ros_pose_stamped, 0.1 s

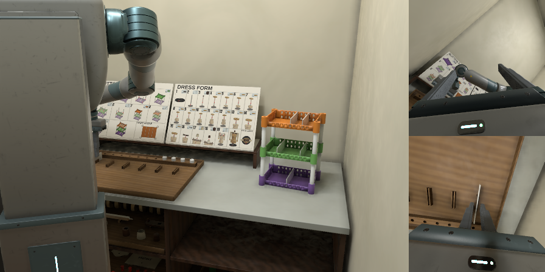R 693 -49 53, 0 0 -100, 49 87 0, 20. L 524 69 347, 75 -56 37, -57 -25 78, 128. Base. Camera -1023 -166 624, 93 -22 -28, -23 -97 0
right_pose: {position: {x: 0.6930, y: -0.0485, z: 0.0525}, orientation: {x: -0.254, y: -0.967, z: 0.002, w: 0.002}}
right_gripper: {position: 0.0199}
left_pose: {position: {x: 0.5244, y: 0.0688, z: 0.3471}, orientation: {x: 0.554, y: 0.099, z: 0.565, w: 0.604}}
left_gripper: {position: 0.1280}
base: {forward: 0.0000, left: 0.0000, turn_left: 0.000}

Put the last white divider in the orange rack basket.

right_pose: {position: {x: 0.6928, y: -0.0486, z: 0.0342}, orientation: {x: -0.254, y: -0.967, z: 0.002, w: 0.001}}
left_pose: {position: {x: 0.5244, y: 0.0689, z: 0.3471}, orientation: {x: 0.554, y: 0.099, z: 0.565, w: 0.604}}
base: {forward: 0.0000, left: -0.0001, turn_left: 0.000}
